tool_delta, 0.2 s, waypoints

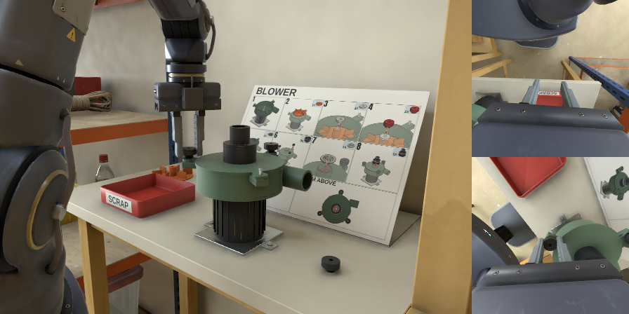R -86 143 677, 0 100 0, 93 0 36, 25. L -341 124 694, 0 100 0, -72 0 69, 42. Base. Camera 304, 0 23 97, 100 0 0

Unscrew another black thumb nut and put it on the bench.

R500500500500500499475 L500500500 B500500500
